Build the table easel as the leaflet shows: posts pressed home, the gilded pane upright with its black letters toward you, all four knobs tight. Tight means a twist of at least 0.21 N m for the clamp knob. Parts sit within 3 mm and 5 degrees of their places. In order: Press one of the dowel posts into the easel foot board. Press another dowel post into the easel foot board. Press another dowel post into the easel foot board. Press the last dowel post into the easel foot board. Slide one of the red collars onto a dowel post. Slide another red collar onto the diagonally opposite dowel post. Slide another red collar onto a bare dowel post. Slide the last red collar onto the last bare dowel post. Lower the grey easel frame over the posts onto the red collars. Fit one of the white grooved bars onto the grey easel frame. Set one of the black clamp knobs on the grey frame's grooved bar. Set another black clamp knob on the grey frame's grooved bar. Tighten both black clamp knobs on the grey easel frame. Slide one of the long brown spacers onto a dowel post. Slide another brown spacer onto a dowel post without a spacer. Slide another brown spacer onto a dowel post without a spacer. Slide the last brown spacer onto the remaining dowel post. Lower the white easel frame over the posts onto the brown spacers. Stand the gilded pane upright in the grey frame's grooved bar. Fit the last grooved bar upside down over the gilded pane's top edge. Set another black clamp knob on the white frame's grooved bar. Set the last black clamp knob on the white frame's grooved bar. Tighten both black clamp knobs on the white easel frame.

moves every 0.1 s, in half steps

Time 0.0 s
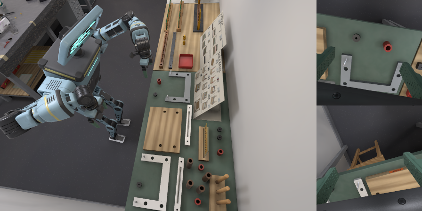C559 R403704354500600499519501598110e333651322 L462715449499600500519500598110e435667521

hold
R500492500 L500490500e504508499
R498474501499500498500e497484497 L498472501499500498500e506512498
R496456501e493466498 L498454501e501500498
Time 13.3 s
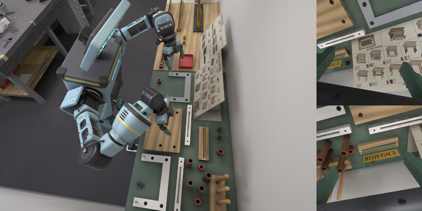C559 R500687337531595494512503599110e427659290 L510688434523595480566500575110e478661515

R468500503503524511500e496490501
R443500506506540519500e492484500
R425500508507550525500e486488496
R427502507509550524500e488498493
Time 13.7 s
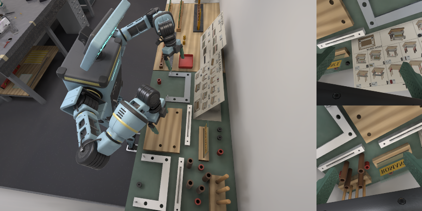C559 R487687338515599491542502591110e426656290 L510688435523595480566500575110e478661515

R439500506510542520500e485498492
R457502504508528514500
R476500503504516507500
R490500503
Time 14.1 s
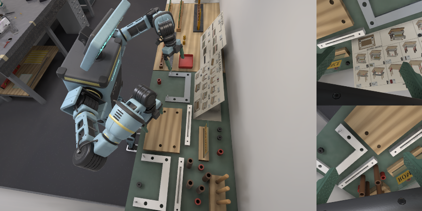C559 R479688338505600494559502581110e423656289 L510688434523595480566500575110e478661515

R498500501501502502500
hold
R500500500
R503500497499500498460 L498504499
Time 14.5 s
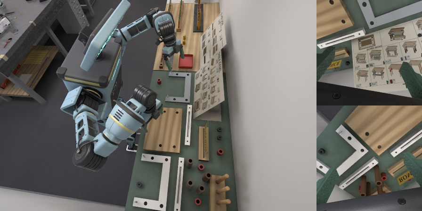C559 R479688338505600494559502581110e423656289 L510688434523595480566500575110e478661515

R517504489496500495460 L487516498493504498500
R538512474493500490460 L473536493485510498500
R566518455487500483460 L453562489472516498500
R589524436483500478460 L437584485461522497500e473576577
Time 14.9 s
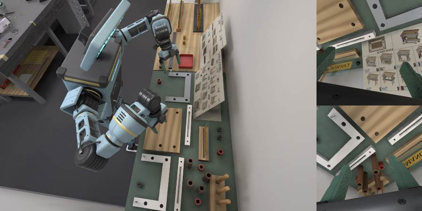C559 R490690331514598487559502581056e424658289 L502698432522590464573510568110e477669522

R603526425479500473472e511512503 L426594484458526498500
R608526422479500471500e511510503 L426590484458526500500
R609526419478500469500e516512506 L435578486463522501500
R611528419476500470500e521518506 L447562491471518502500
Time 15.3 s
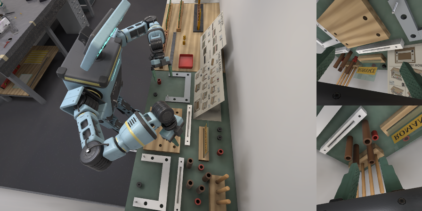C559 R510696316531592475559502580035e427661290 L489715430515578439582525551110e468687538

R612522421476500470500e524516510 L465538494480512502500
R610528421478500469500e528524510 L480526496489506503500
R608524422478500469500e531524514 L491510497
R601522426479500471500e532520517
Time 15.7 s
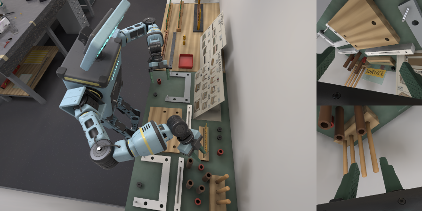C559 R537701298552575460560502580035e434665293 L483721428510571430585530543110e464692542

R586518439482498474500
R567512453485498479500
R545508468490500486500
R526504484493500492500
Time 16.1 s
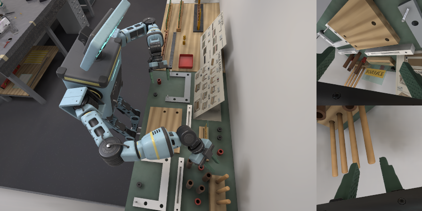C559 R549704290560565454559502581035e440669296 L483721428510571430585531543110e464692542

R510502493
hold
R500500500
hold
R504502499
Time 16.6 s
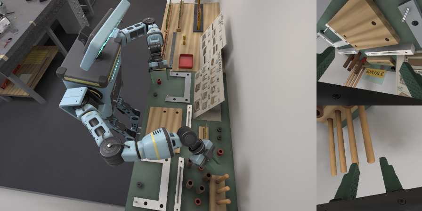C559 R550704289562564454559502581035e440669297 L483721428510571430585531543110e464692542

R510510493
R517520489
R528530481
R532534476
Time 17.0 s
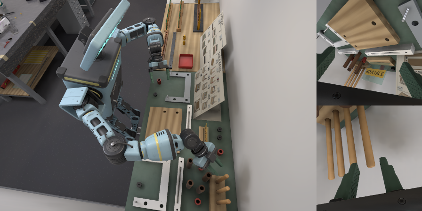C559 R554708286562564454559502581035e443671299 L483721428510571430585531543110e464692542

R531532478
R527528479
R525526480
R524524482
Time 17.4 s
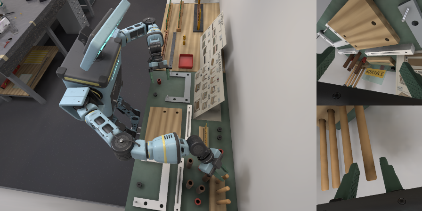C559 R561715282561564454559502581035e449675304 L483721428510571430585531543110e464692542

R519518486
R512514490
hold
hold
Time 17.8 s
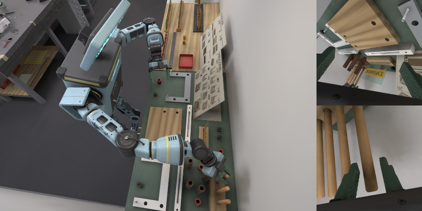C559 R564719280561564454559502581035e452678307 L483721428510571430585531543110e464692542

hold
hold
R500500500500500500465
hold
hold
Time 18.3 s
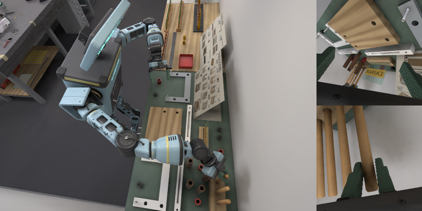C559 R564719280561564454559502581017e452678307 L483721428510571430585531543110e464692542

hold
R500494500
R500480500
R500462500
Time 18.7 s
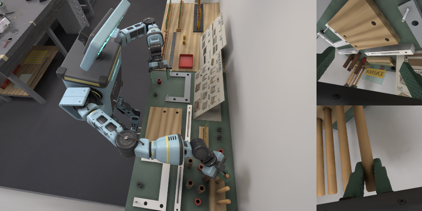C559 R564717279561564454559502581017e452677307 L483721428510571430585531543110e464692542

R499436502
R492424515
R472440546
R453468574
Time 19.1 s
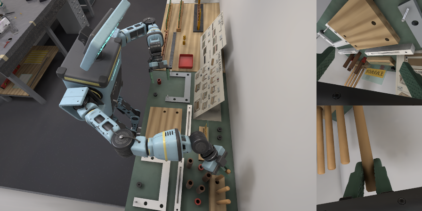C559 R561703284561564454559502581017e449670305 L483721428510571430585531543110e464692542

R443488594
R437500604
R435506609
R434506607e484486490
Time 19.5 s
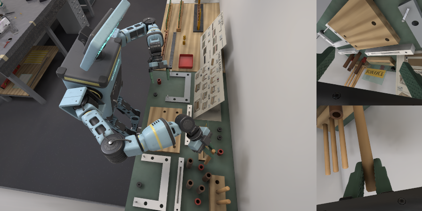C559 R547701305562563454559501581017e442667298 L483721428510571430585531543110e464692542

R433504605e493484498
R426506601e493486498
R411506585
R397506560
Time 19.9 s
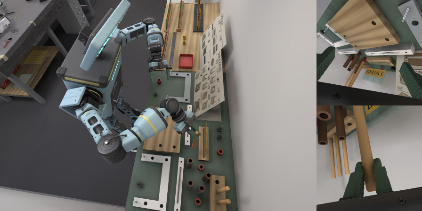C559 R533702325563562454559501581017e439664297 L483721428510571430585531543110e464692542

R390506531
R394510509
R419524501 L500500500
R448536501
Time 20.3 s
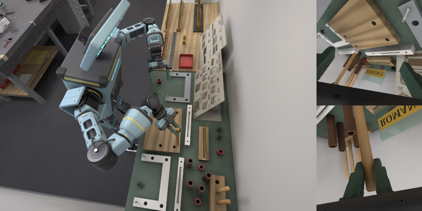C559 R509704330563562454559500581017e431665290 L483721428510571430585531543110e464692542

R475538501
R494528500
R500514500
R500504500
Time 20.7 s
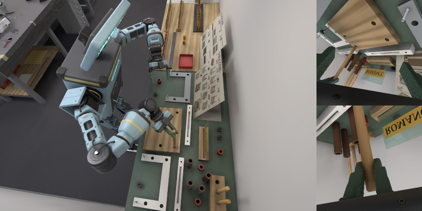C559 R506710330563563454559500581017e430668289 L483721428510571430585531543110e464692542

hold
hold
R500502500
R500506500
R500508500
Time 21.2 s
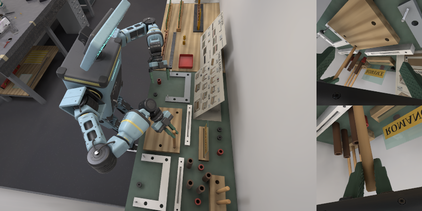C559 R506710330563563454559500581017e430668289 L483721429510571430585531543110e464692542

R500510500
R500510500
R500512500
R501512502
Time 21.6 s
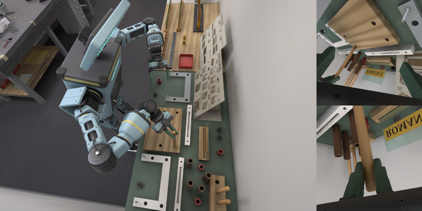C559 R506713330563563454559500581017e430669289 L483721428510571430585531543110e464692542

R501510502
R500510500e500496500
R500512500
R500512500
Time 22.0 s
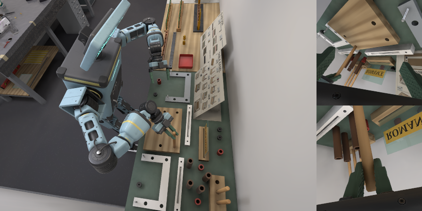C559 R506715330563563454559500581017e430669290 L483721428510571430585531543110e464692542

R500512500
R499510498
R500510500
R500510500
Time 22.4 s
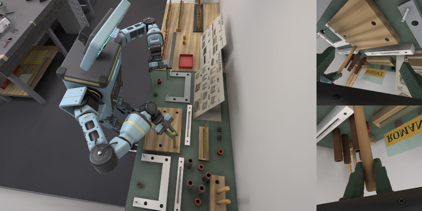C559 R506717330563563454559500581017e431670290 L483721428510571430585531543110e464692542

hold
R500508500
hold
hold
R500504500500498500515
